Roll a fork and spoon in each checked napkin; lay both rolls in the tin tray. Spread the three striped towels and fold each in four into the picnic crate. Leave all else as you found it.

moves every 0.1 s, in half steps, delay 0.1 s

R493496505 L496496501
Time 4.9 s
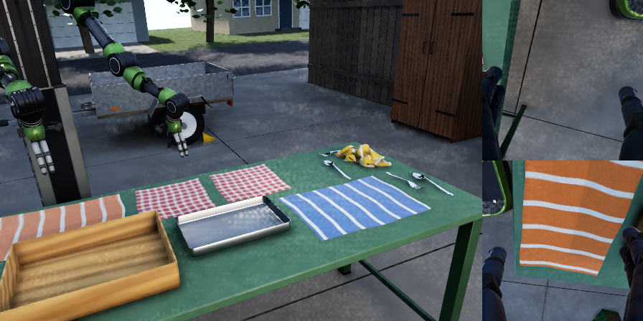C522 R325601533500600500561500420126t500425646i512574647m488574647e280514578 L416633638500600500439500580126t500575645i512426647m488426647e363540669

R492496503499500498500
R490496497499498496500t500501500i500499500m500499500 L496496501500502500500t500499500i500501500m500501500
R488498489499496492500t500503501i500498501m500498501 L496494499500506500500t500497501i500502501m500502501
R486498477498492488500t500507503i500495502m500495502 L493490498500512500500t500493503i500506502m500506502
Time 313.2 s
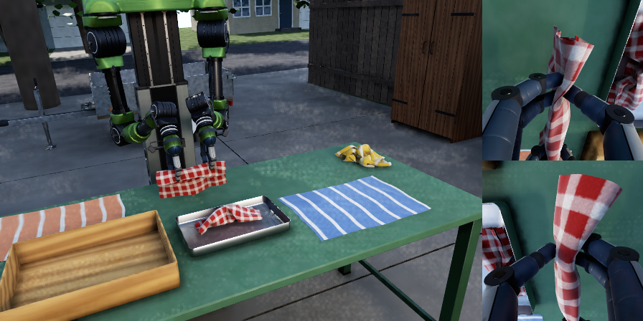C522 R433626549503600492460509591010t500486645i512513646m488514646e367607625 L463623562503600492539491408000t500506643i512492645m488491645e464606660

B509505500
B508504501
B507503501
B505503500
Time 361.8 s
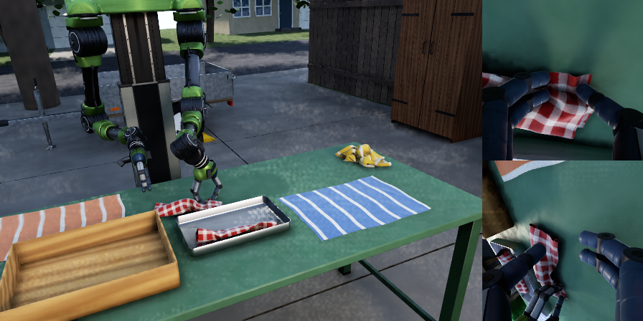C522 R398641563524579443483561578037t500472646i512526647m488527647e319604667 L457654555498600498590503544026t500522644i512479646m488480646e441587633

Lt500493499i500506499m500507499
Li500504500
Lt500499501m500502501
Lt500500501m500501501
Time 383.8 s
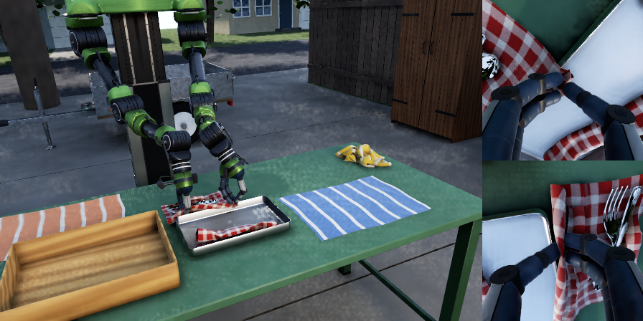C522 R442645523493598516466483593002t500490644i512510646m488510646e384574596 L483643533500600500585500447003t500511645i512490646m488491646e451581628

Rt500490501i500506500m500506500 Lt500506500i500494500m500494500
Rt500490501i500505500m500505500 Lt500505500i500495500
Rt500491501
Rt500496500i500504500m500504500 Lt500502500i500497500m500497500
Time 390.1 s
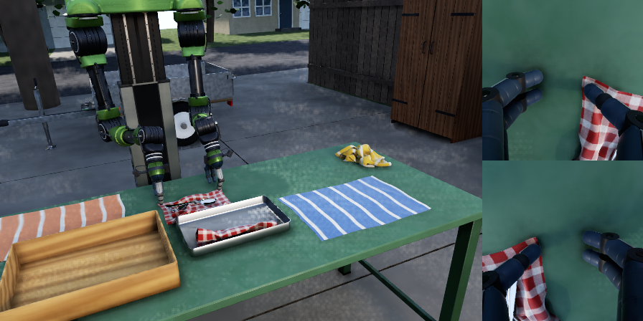C522 R410652563496599511470488595047t500466646i512531647m488530647e349605637 L462653587495599512548513413046t500533646i512470647m488470647e441606680

R468506547 L479506550t500499500
R469506549t500502500 L477506550503504501500
R467506550504498501500 L476504551
R467506550 L475504549503504501500t500499500
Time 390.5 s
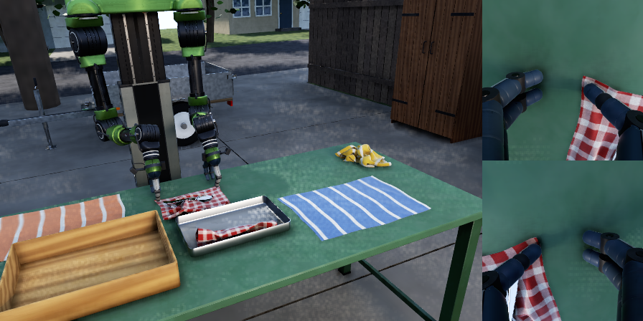C522 R405652570496599511469488594047t500467645i512531647m488530647e344606643 L460653594495599512546512412046t500533646i512470647m488470647e440607688

R465506552 L473504550503504501500t500498500
R464506553503498501500 L472504552503506501500
R462506556 L470504553
R460506556t500501501 L468504554503506503500
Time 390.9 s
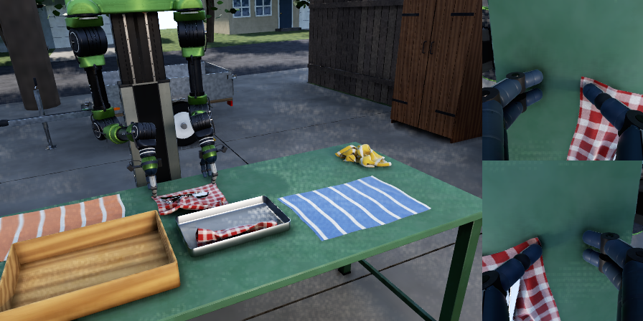C522 R400653578496599512468488594046t500468645i512531647m488530647e338607650 L456653602495599512544512411045t500532645i512470647m488470647e439607696

R460506556503498503500 L466504554
R459506557 L464504555501506502500
R457506560t500501500 L460504556501506502500t500500501
R458506561503498501500 L460504556
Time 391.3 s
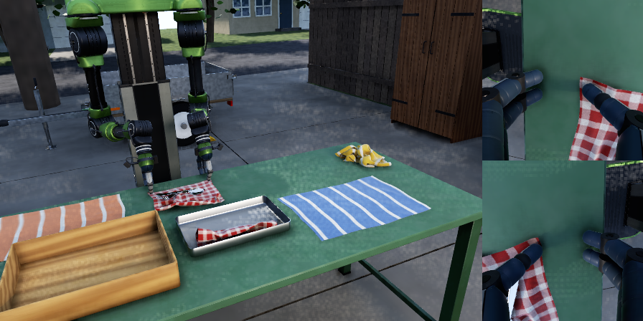C522 R395652587496599511467488594045t500468646i512531647m488530647e330606657 L450653610495599512541513410044t500531645i512470647m488470647e438606705

R460506556 L463504551503504501500
R466506548 L467504545503504501500
R475506536 L476504534
R481506526 L483506523
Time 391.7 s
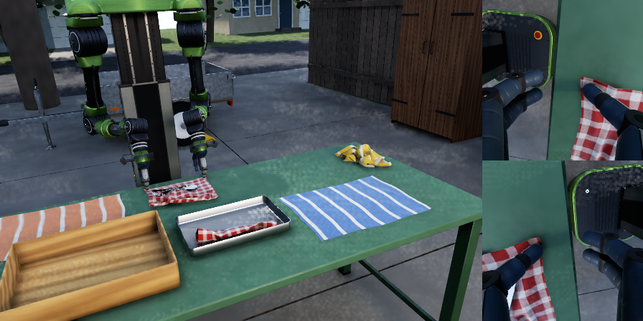C522 R389653595496599511466488593045t500469645i512531647m488530647e322605664 L445653618495599511539512409045t500532646i512470647m488470647e439604714

hold
hold
L498506505
hold
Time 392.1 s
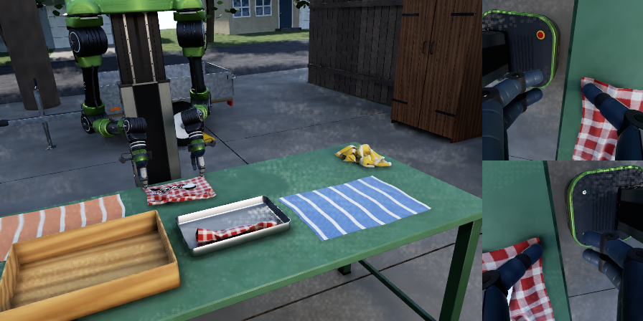C522 R387653598496599511466488593045t500469645i512531647m488530647e320604666 L443653621495599511538512408045t500532646i512470647m488470647e440604716

Lt500500499
Rt500499501
hold
L499504503503502501500
R497504503t500499500 Lt500500501
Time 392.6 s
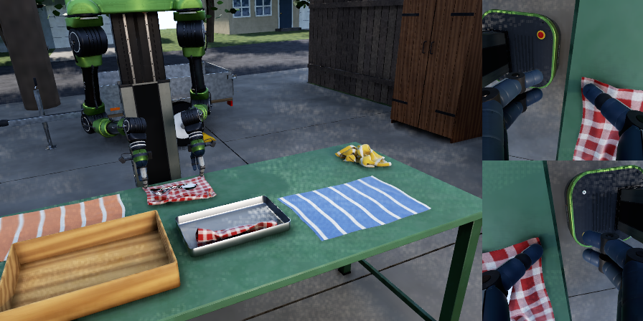C522 R387652598496599511466488593045t500469646i512531647m488530647e320604666 L442653621495599512538513408045t500532645i512470647m488470647e440604716

R497502503
R497496503
R497490503
R501482502497500499500
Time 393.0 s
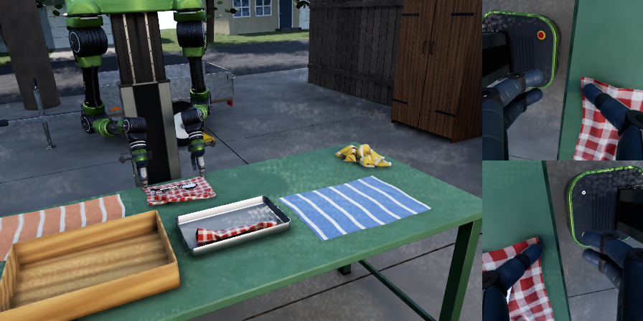C522 R387652598495599512466487593046t500468645i512531647m488530647e320604666 L443653621495599512537513408045t500532645i512470647m488470647e440604716

R504474499495500498500
R514468493485500495500
R531464480475500490500
R545466471465500485500
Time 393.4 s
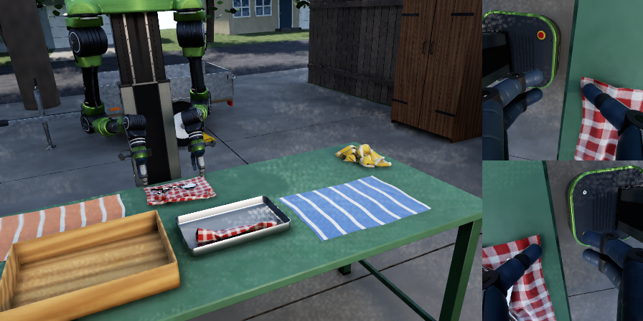C522 R387649598496600509466490593046t500468646i512531647m488530647e319604666 L442653621495599512537513408045t500532645i512470647m488470647e440604716

R551476465460500482500
R552488461460500482500 Lt500501501
R551498457461500484500
R545506459463500485500
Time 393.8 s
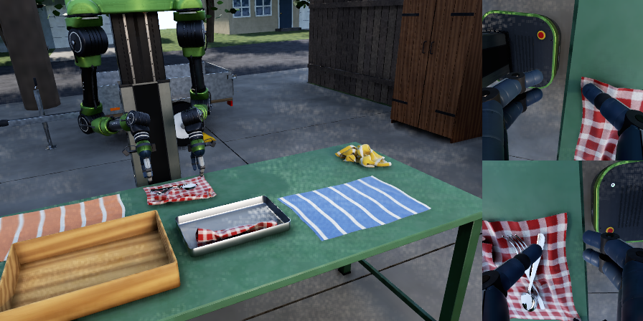C522 R395644592505599488466513593046t500468646i512531647m488530647e317604665 L442653621495599512537513408045t500532645i512470647m488470647e440604716

R538510463468500488500
R527512475478498491500
R516506486487498494500
hold
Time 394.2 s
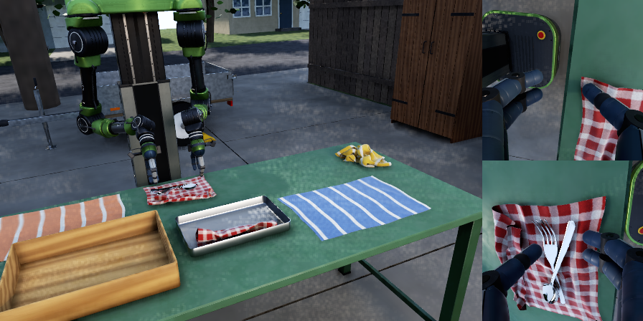C522 R402646585511595470467532589046t500468646i512531647m488530647e317604663 L443653621495599512537513408045t500532646i512470647m488470647e440604716

hold
hold
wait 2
R500502500
R499502498
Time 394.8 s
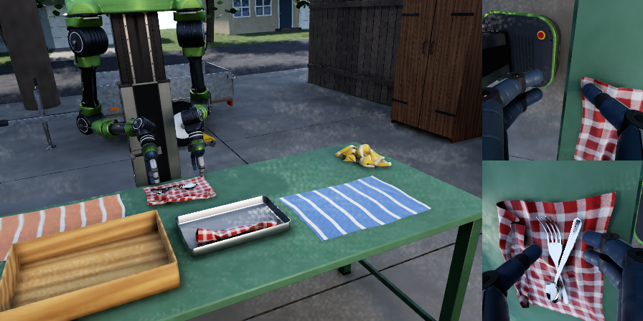C522 R403646585513594468467534588046t500468646i512531647m488530647e316604663 L443653621495599512537513408045t500532646i512470647m488470647e440604716

hold
Lt500502500
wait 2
R501502502
R501506502
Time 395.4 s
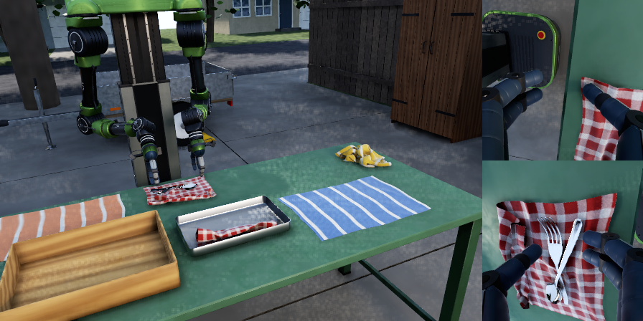C522 R403646584513594468467534588046t500468646i512531647m488530647e317604663 L442653621495599512537513408045t500532645i512470647m488470647e440604716

R500512500
R500516500
R499518498
R501518497
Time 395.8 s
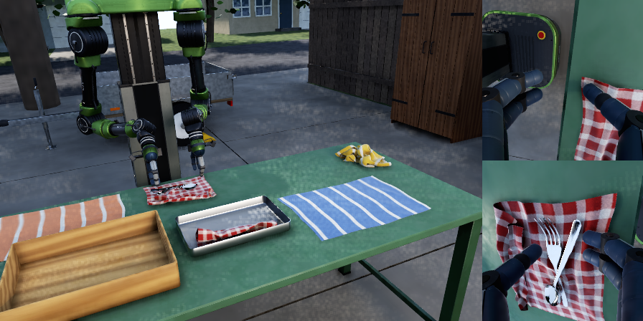C522 R403648584513594468467534588046t500468646i512531647m488530647e317604663 L442653621495599512537513408045t500532645i512470647m488470647e440604716

R501514496
R502508493
R503504490 Lt500501501
R504502488
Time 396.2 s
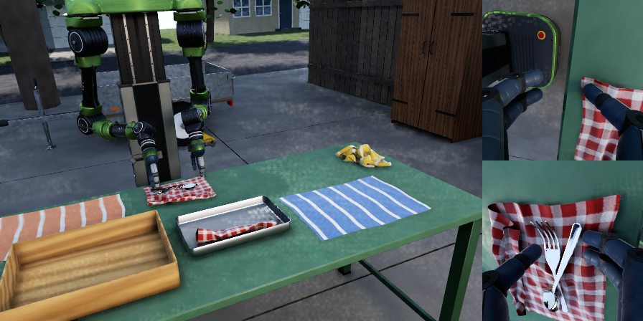C522 R403650583513594468467534588046t500468646i512531647m488530647e317604663 L442653621495599512537513408045t500532645i512470647m488470647e440604716

R506500487
R507500485
R509500484
R509500482
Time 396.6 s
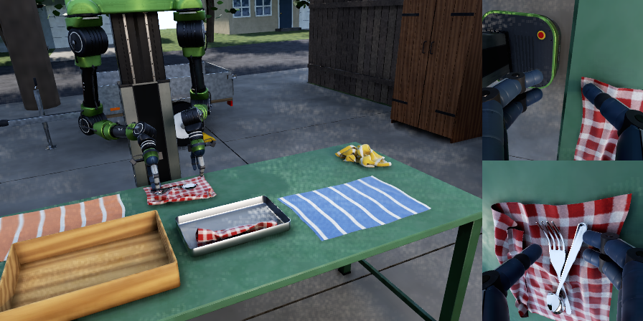C522 R404651581513594468467534588046t500468646i512531647m488530647e319604662 L442653621495599512537513408045t500532646i512470647m488470647e440604716

R509498482
R507498485
R504500488
R504500492
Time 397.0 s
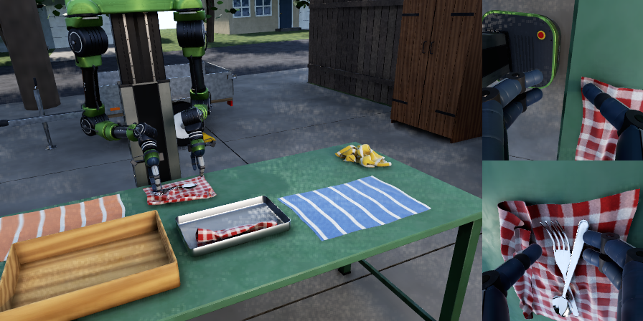C522 R405651578513594468467534588046t500468646i512531647m488530647e322605661 L443653621495599512537513408045t500532646i512470647m488470647e440604716

hold
R502498499 Lt500502501
R499494503
R498490505503500501500
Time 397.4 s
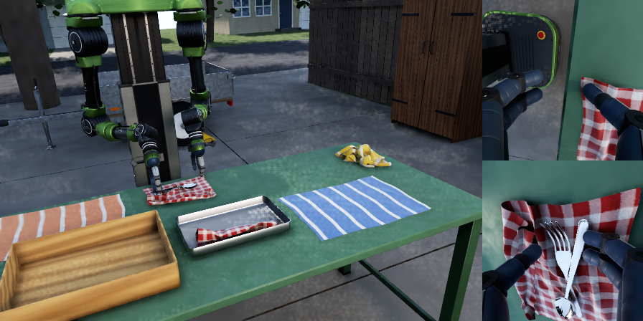C522 R406651577513594468467534588046t500468646i512531647m488530647e323605660 L443653621495599512537513408045t500532646i512470647m488470647e440604716

R498484507
R498478505505500502500t500501500i500499500 Lt500502500
R498472501507500502500
R498468494510502503500
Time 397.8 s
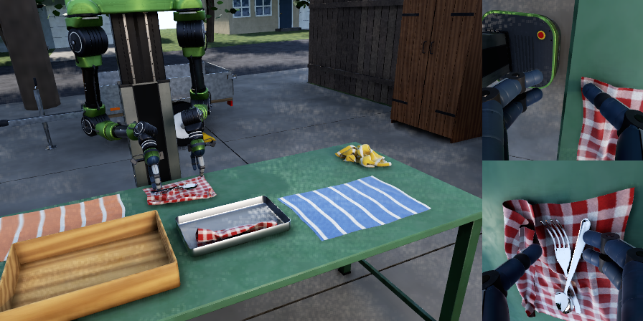C522 R406649578512594470467533589046t500468646i512531647m488530647e323605660 L442653621495599512537513408045t500532646i512470647m488470647e440604716

R499470490510502505500t500504499i500497499m500497499
R500476487513500506500t500503500i500497500m500497500
R500482483513500506500t500504499
R502488480515500507500t500502500i500498500m500498500
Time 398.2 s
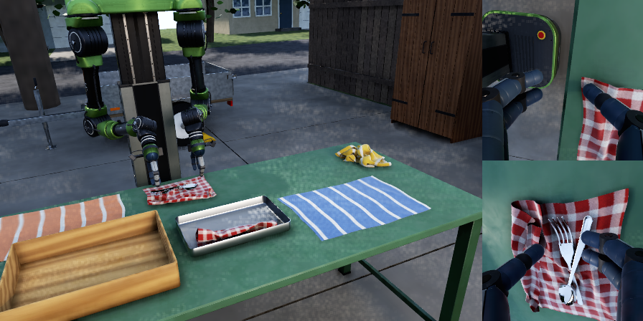C522 R405644577510596475467527590041t500471645i512528646m488529646e326606659 L442653621495599512537513408045t500532645i512470647m488470647e440604716

R505492473517500507500t500502500
R506494468520500508500t500506499i500495499m500495499
R508494468520500508500t500500501i500499500m500500501
R506494470517500507500t500503500i500497500m500497500 Lt500502501
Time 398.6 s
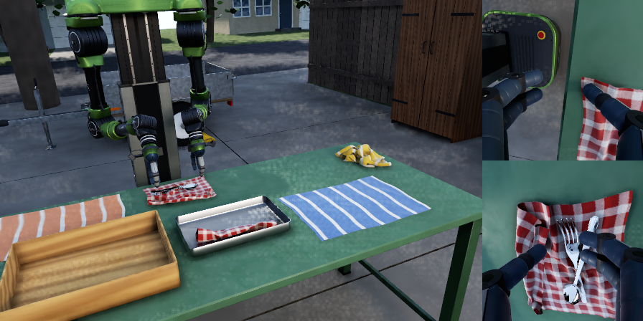C522 R406642573506599484466517593035t500474645i512526646m488526646e333607654 L442653621495599512537513408045t500532645i512470647m488470647e440604716

R505496477512500504500t500500501m500498501
R503498484508500504500t500504499i500498500m500497499
R501500491t500509498i500494499m500493499
R501498496t500500501i500499500m500499500
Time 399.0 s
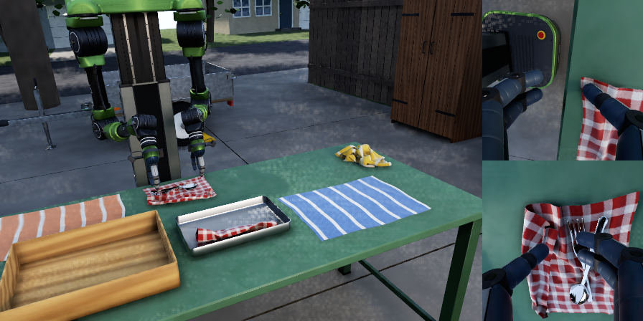C522 R407642569503600493466508594030t500476645i512523646m488524647e339607648 L443653621495599512537513408045t500532645i512470647m488470647e440604716

Rt500497501
Ri500502501
hold
hold
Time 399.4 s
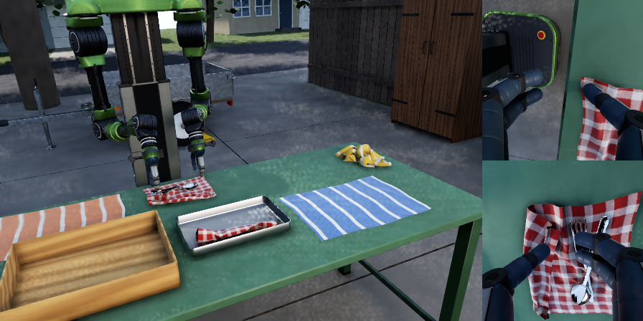C522 R407642568503600493466507594029t500476646i512522646m488522646e340607648 L443653621495599512537513408045t500532645i512470647m488470647e440604716

hold
L499504503
L499502503
L499496503
L499488503500500500500
L500478500497500499500
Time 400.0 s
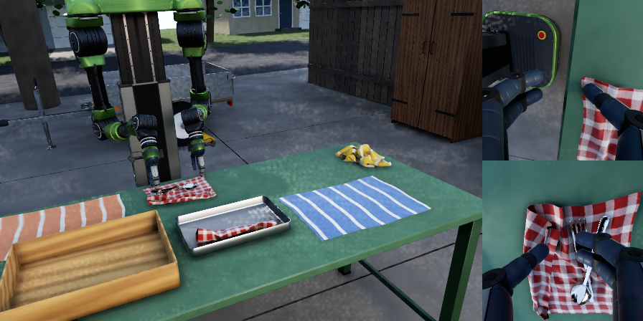C522 R407642568503600493466507594030t500476646i512523647m488522646e340607648 L442652621495599512537513408046t500533646i512470647m488470647e440604716

L502468493495498498500t500499500
L512456468490496495500
L522446443487494494500t500498499i500501500m500501500
L530448424485494495500t500498499
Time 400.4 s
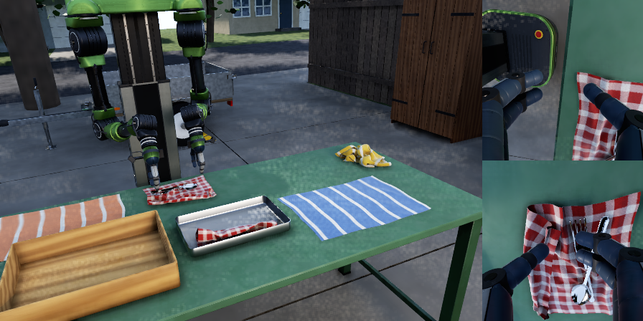C522 R407642568503600493466507594030t500476646i512523647m488522646e340607648 L444647618496600509539509408046t500533646i512470647m488470647e440604716

L533458414487494494500
L533470412490494495500t500499500
L533478412492494494500i500501500m500501500
L533482412492494496500t500496499i500504499m500503499
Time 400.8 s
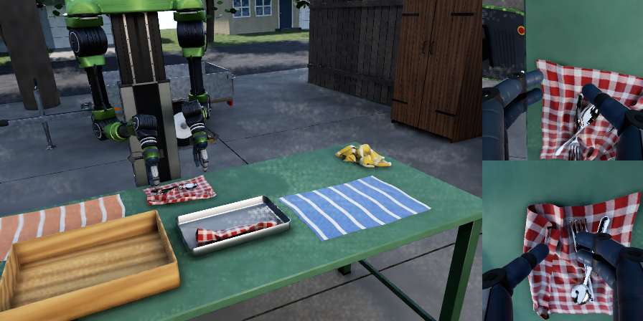C522 R407642568503600493466507594030t500476646i512523647m488522646e340607648 L449641604499600502542502409043t500531645i512470647m488470647e439606704

L532484410492494496500t500499500i500501500m500501500
L533488408493496498500t500497499i500503499m500503499
L533490408495496498500t500501500i500499500m500500501
L529494420
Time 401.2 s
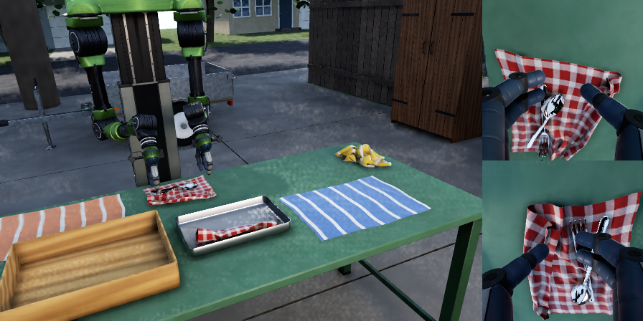C522 R407642568503600493466507594030t500476646i512523647m488522646e339607648 L455638589501600498545498411038t500528645i512473646m488473646e439607690

L520494438497498499500t500501501
L513496464
Lm500500499
hold
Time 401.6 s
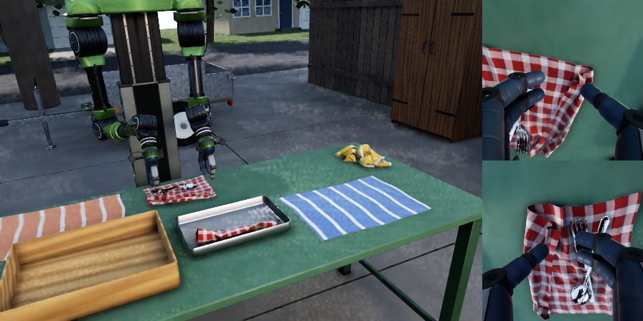C522 R407642568503600493466507594030t500476646i512523647m488522646e339607648 L458638579501600497546497411040t500529646i512472646m488472647e441606679

hold
hold
L498500501
R500500500503500501500 Lt500499500i500501500
R500500500504502501500 L498500501m500501500
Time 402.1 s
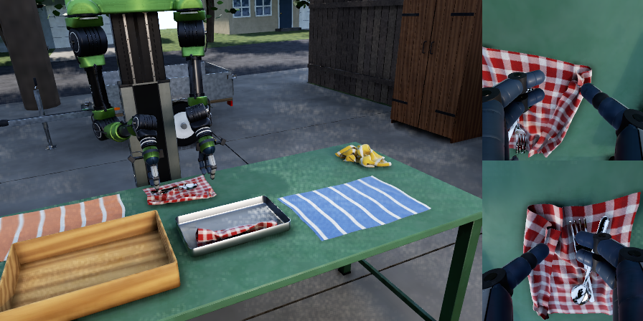C522 R407642568503600493466507594030t500476646i512523647m488522646e339607648 L458638578501600497546497411040t500529646i512472646m488472646e441606678

R502500499510504503500t500501500i500499500 L496500499t500498499
R504500501517506507500 L492502496t500494498i500504499m500504499
R508502497525510510500t500502500i500498500m500499500 L489504493t500499500i500500501m500499500
R508504497532514514500t500506498i500495499m500495499 L488504489503500501500t500496500i500503500m500503500
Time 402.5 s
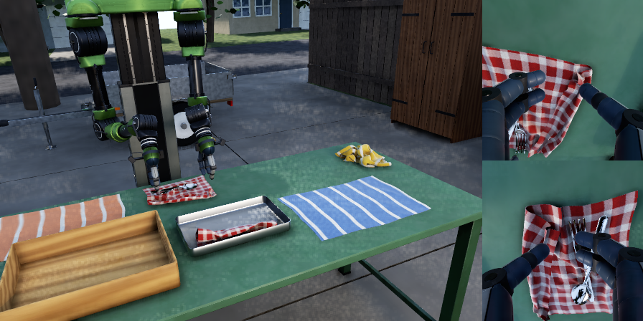C522 R407642568501600498467502594029t500476646i512522647m488522646e342607646 L458638578501600497546497411036t500527645i512473646m488473646e441606678

R509506495536516517500t500502500i500499500m500499500 L488506489t500499501m500502501
R509506497538516518500t500506498i500495499m500496499 L487506488503500501500t500497501i500505500m500504501
R509506497536514519500t500500501i500499500m500500501 L486506490503500501500t500497500i500504500m500504500
R508506497532514518500t500504499i500496499m500496499 L487506492t500497500i500504500m500505500
